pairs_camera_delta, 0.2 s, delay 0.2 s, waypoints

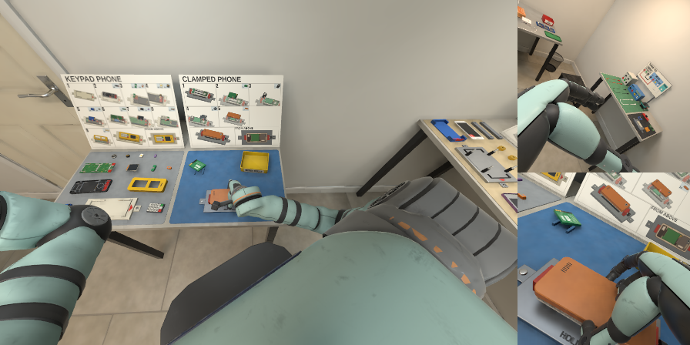R -111 89 631, -40 54 74, -4 -82 57, 35, tips 13 8 96, 15 72 96, 5 37 53. L -598 73 47, -94 -16 29, 26 -89 37, 81, tips 13 10 103, 18 -89 104, 3 -89 105. Base. Head -31 53. Camera 1459, 2 -57 -82

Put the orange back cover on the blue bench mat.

R: position x=-1 y=-26 z=-6 rotation rx=+0.1 ry=+0.0 rz=+0.0 grip=-15 thumb thumb_x=+2 thumb_y=+25 thumb_z=-5 index index_x=+2 index_y=-26 index_z=-8 middle middle_x=+0 middle_y=+0 middle_z=+0 | L: position x=+0 y=+0 z=+1 rotation rx=+0.2 ry=+0.0 rz=+0.1 | base forward=+0 left=+0 turn_left=+0.0
